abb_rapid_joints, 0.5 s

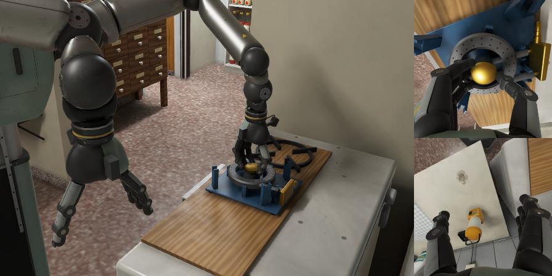R joints 122 0 -118 79 -69 37 77, 564 18 1117, 0 0 -100, 0 100 0, 126, tips 0 -75 145, 23 74 147, 0 74 147, -23 74 147. L joints -27 109 -3 99 -57 12 -78, 401 578 936, 0 1 -100, 100 -8 0, 44, tips 0 33 145, 23 -22 146, 0 -29 147, -23 -18 145. Torso joints 788. Base. Camera 1086 -236 1542, -66 61 -44, 67 74 2
T_ROB_R: MoveAbsJ [122.3,0.3,-118.4,78.7,-69.0,36.9,77.1], vmax, fine, tool0;
T_ROB_R: g_MoveTo 126.1;
T_ROB_R: Set_thumb [0.0,-75.3,145.1];
T_ROB_R: Set_index [23.0,73.6,146.7];
T_ROB_R: Set_middle [0.0,73.6,146.7];
T_ROB_R: Set_ring [-23.0,73.6,146.7];
T_ROB_L: MoveAbsJ [-26.7,109.3,-2.9,98.8,-57.1,12.0,-78.0], vmax, fine, tool0;
T_ROB_L: g_MoveTo 43.7;
T_ROB_L: Set_thumb [0.0,32.5,144.6];
T_ROB_L: Set_index [23.0,-22.0,146.1];
T_ROB_L: Set_middle [0.0,-28.9,147.2];
T_ROB_L: Set_ring [-23.0,-17.7,145.1];
Set_torso [787.8];
Set_base [0.0,0.0,0.0];

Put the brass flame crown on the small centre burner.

T_ROB_R: MoveAbsJ [122.3,0.3,-118.4,78.6,-69.0,37.0,77.1], vmax, fine, tool0;
T_ROB_L: MoveAbsJ [-27.5,109.2,-2.6,98.6,-56.6,11.8,-77.9], vmax, fine, tool0;
T_ROB_L: g_MoveTo 28.6;
T_ROB_L: Set_thumb [0.0,19.0,141.6];
T_ROB_L: Set_index [23.0,-14.5,144.1];
T_ROB_L: Set_middle [0.0,-13.5,143.2];
T_ROB_L: Set_ring [-23.0,-17.0,145.0];
Set_base [0.2,-0.1,0.0];
